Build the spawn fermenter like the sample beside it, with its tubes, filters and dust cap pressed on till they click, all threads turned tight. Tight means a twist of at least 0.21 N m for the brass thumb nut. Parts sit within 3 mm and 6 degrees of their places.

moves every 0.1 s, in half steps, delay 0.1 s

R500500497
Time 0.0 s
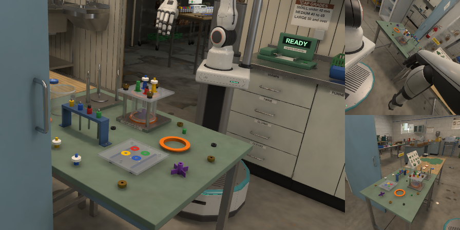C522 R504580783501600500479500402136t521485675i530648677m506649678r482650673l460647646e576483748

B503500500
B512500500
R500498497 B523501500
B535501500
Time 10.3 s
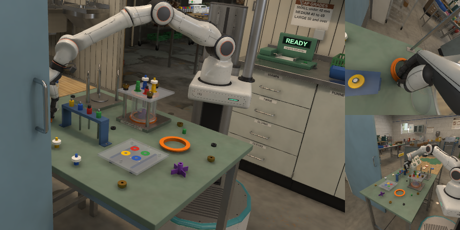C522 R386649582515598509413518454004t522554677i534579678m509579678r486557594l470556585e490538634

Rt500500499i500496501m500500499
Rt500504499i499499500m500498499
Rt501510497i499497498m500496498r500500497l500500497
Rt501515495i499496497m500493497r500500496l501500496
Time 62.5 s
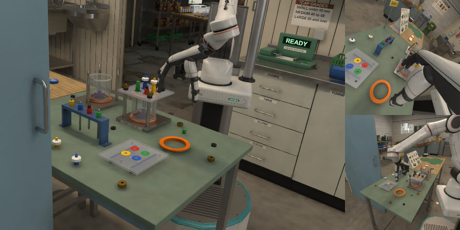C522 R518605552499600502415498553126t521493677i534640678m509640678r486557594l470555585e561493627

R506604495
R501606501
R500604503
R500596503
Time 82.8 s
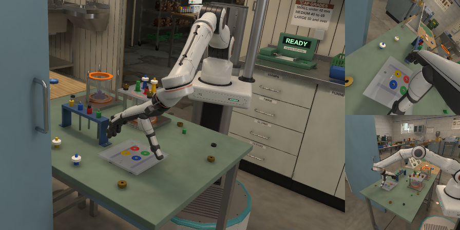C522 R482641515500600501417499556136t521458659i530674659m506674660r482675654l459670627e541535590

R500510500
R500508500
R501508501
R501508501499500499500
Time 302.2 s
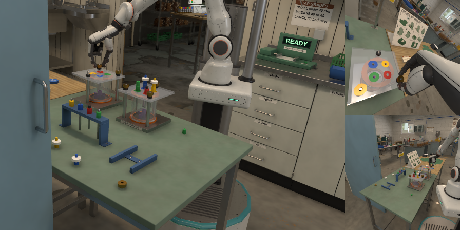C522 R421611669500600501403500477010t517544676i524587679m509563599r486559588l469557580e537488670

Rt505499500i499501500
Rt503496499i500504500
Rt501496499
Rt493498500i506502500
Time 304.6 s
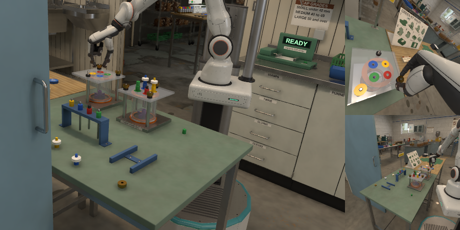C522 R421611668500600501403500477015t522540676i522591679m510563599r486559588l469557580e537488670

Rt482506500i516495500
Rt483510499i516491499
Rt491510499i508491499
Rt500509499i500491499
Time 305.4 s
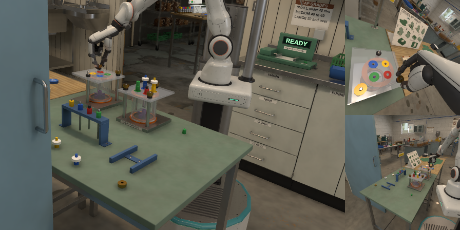C522 R421611669500600501403500477000t504553676i538579679m509563599r486559588l469557580e537488670

Rt510503499i495496498
Rt511503499i493497498
Rt513503498i492496497
R501498499t514504498i492495497
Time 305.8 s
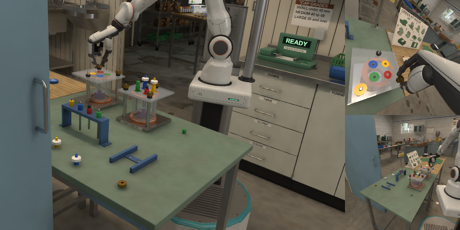C522 R421611669500600501403500477004t509548676i533584679m509563599r486559588l469557580e537488670

Rt513506498i493493498
Rt512508498i495492498
Ri497492498
Rt505498500i498502500
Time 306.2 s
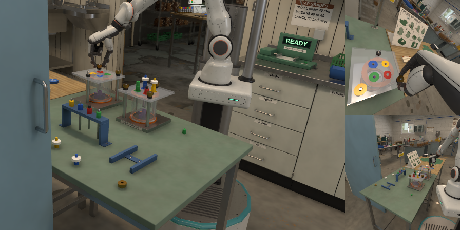C522 R421611668500600501403500477010t519544676i523588679m509563599r486559588l469557580e537488670

Rt503495500i499505500
Rt500496500
Rt491498500i507502500
Rt484504500i515496500
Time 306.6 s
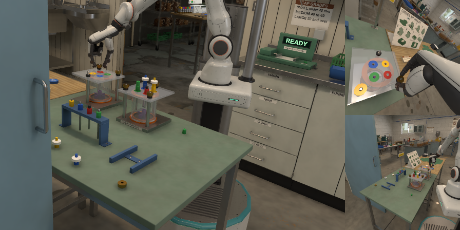C522 R421611668500600501403500477016t522540676i522592679m510563599r486559588l469557580e537488670

Rt481509500i517492500
Rt488510499i512491499
Rt497509499i503491499
Rt505509499i497491498
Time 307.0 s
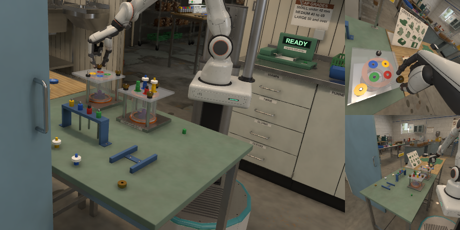C522 R421611668500600501403500477003t502549676i541583678m509563599r486559588l469557580e537488670

Rt507509500i494491498
Rt508506500i496495499
Rt508504500i496496499
Rt509504499i495496498
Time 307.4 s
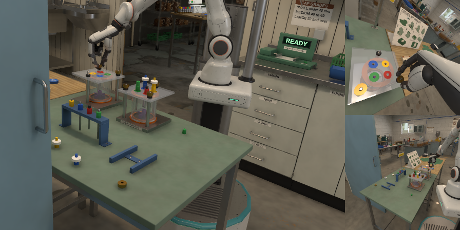C522 R421611668500600501403500477000t504552676i538580679m509563599r486559588l469557580e537488670

Rt511503499i493497498
Rt513503498i493497497
Rt514504498i492496497
Rt515505498i492495497
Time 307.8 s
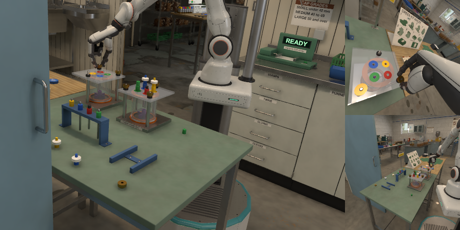C522 R421611668500600501403500477004t507548676i532584679m509563599r486559588l469557580e537488670

Rt515506499i493494498
Rt514508498
Rt510507499i499493499
Rt507501499i499499499
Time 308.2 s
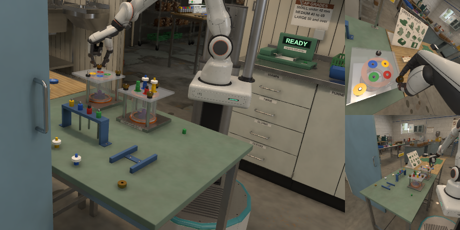C522 R421611669500600501403500476009t516545676i522587678m510563599r486559588l469557580e537488671

Rt507496500i499504500
Rt506496500i499505500
Rt501497500
hold
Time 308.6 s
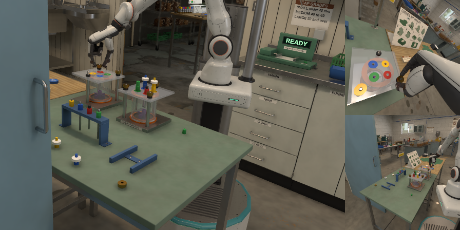C522 R421611668500600501403500477015t523541676i522591679m510563599r486559588l469557580e537488670

Rt498499500i501501500
Rt499500500i500501500
Rm500500502r500500501
Rt500500501m499500503r500498505l501499504
Rm499500503l501498504
Rt500499501i500501500m499500503r500499504l501499504
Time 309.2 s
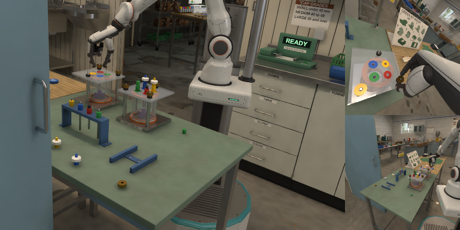C522 R421611668500600501403500477017t521539676i522593679m509563601r486557592l470556583e537488670

Ri500501499m500500503
Rl500500501
R501496499m500499502
Rm500499502
R501496499
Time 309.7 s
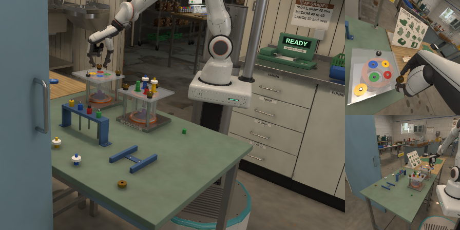C522 R421611668500600501403500477018t521539677i522594678m509562605r486557594l470556585e537488670

hold
hold
R503494500t500499500i499501501
R503476500t500498500i499502501
R503456494i499502500
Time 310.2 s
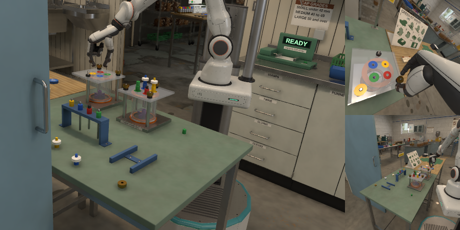C522 R421609669500600501403500477020t521538677i521596679m509562606r486557594l470556585e539487670

R510454472500498500500
R518464446500494500500
R525484418500492500500
R530498402500490500500
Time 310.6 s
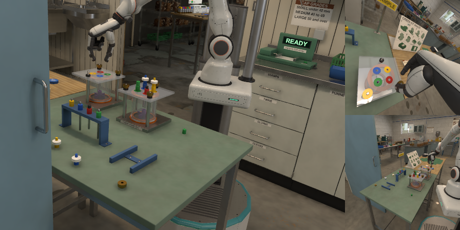C522 R424601658500600501404500473021t521537677i521596678m509562606r486557594l470556585e545486668

R531506395500490500500
R529506398500490500500
R531508398499488499500
R531506398497488500500
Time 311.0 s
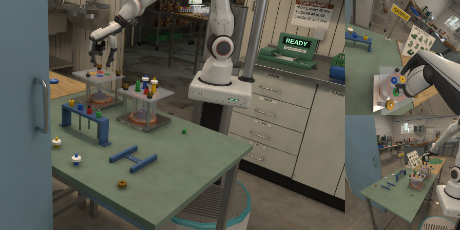C522 R431603636500600502406500466021t521537677i521596678m509562606r486557594l470556585e548485664

R530504397497490500500
R530504397497490500500
R530506397497490500500
R531506398499490499500
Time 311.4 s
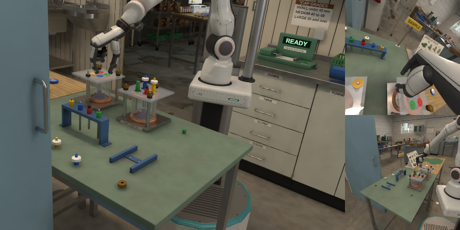C522 R436605616500600501409500460021t521537677i521596678m509562606r486557594l470556585e548485662

R530506397499488499500
R530506397497488500500
R531506398497490500500
R531506398497490500500
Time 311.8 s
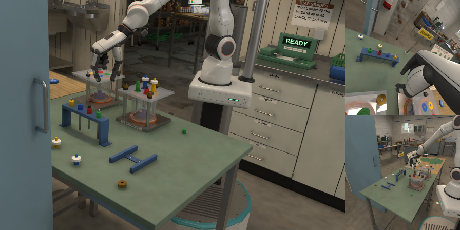C522 R444606591500600502413501451021t521537677i521596678m509562606r486557594l470556585e546486655

R531506398497490500500
R530506397497490500500
R531506398499490501500
R530506399499488501500
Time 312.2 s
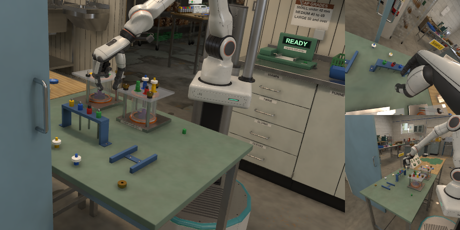C522 R450608569500600502417501445021t521537677i521596678m509562606r486557594l470556585e542488647

R530506399497488500500
R530506399497490500500
R531506398497490500500
R531506401497490500500
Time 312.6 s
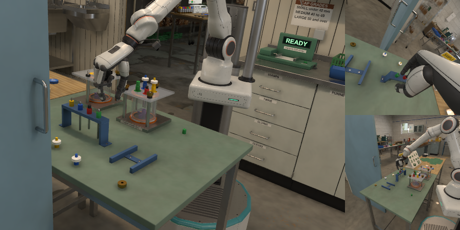C522 R457610546499600502421501438021t521537677i521596678m509562606r486557594l470556585e539493637

R528506401497490500500
R528504401497490500500
R528504401497488500500
R530504399497488500500i501500500m499500500
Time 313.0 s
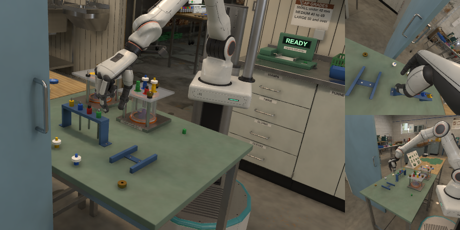C522 R463611524500600502426501432021t521537677i521596678m509562606r486557594l470556585e537499625

R530506399497490500500
R530506402497490500500
R527504402497490500500
R527504402499490501500
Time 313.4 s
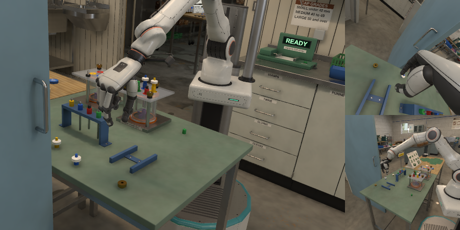C522 R469613501500600502432501427021t521537677i522596678m508562606r486557594l470556585e535509612

R528510401499490501500
R528518404497490500500
R522538415497490500500
R519562429496492501500
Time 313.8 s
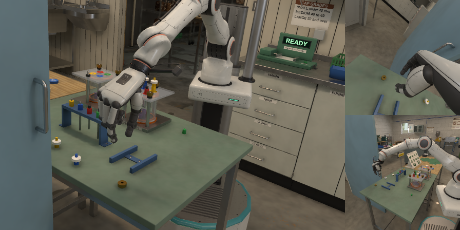C522 R476618481500600502438502422021t521537677i522596678m508562606r486557594l470556585e534524599

R512586454496494501500
R504596478
R497588494
R497572503
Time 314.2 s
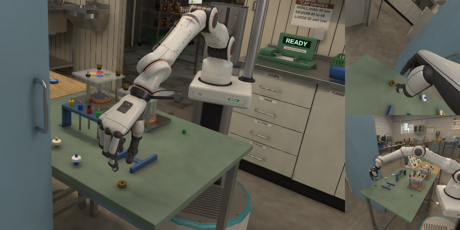C522 R478635474500600502440501420021t521537677i522596678m508562606r486557594l470556585e533535593

R497538506
hold
R499498501
hold
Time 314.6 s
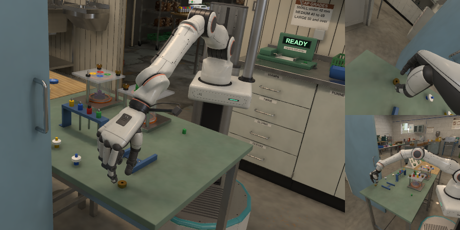C522 R477642474499600501440500420021t521537677i522596678m508562606r486557594l470556585e532539591

R500500503
hold
hold
hold
hold
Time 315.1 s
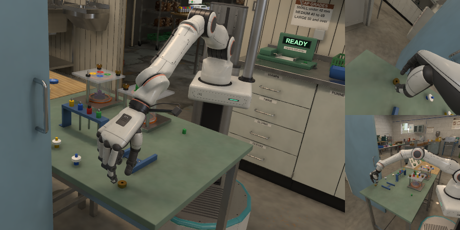C522 R477643474499600501440500420021t521537677i522596678m508562606r486557594l470556585e532539591

hold
R498496504
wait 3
R503500503
R503504503
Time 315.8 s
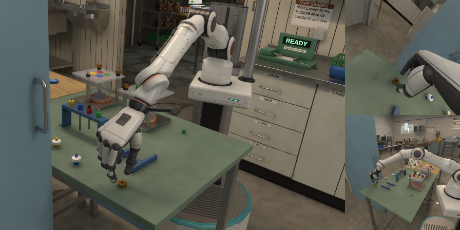C522 R477643474499600501440500420021t521537677i522596678m508562606r486557594l470556585e532539591

R503508503
R506510503
R506508503
R503508503
